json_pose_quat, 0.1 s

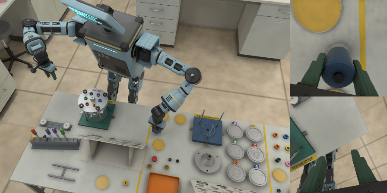R 388 -276 310, -1 1 -100, -1 -100 -1, 44. L 303 463 54, 1 0 -100, -6 -100 0, 45. Base. Camera 1058 748 1539, -53 -26 -81, -45 89 0
{"right": {"position": [0.388, -0.276, 0.310], "rotation": [0.004, -1.000, 0.003, 0.006], "gripper": 0.044}, "left": {"position": [0.303, 0.463, 0.054], "rotation": [0.000, -0.999, 0.032, -0.003], "gripper": 0.045}, "base": [0.000, 0.000, 0.000]}

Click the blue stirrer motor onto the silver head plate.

{"left": {"position": [0.304, 0.461, 0.061], "rotation": [-0.001, -0.999, 0.032, -0.002], "gripper": 0.035}}
